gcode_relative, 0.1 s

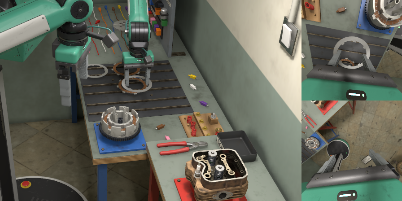R 395 -423 503, 0 0 -100, 0 -100 0, 110. L 408 229 124, 0 0 -100, -91 -41 0, 66. Base. Camera 728 -1354 1138, -14 82 -56, 98 20 5

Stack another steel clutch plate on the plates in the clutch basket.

T2 G91 G1 X-2.5 Y-23.8 Z4.0 A0.0 B0.0 C0.0 S68.6
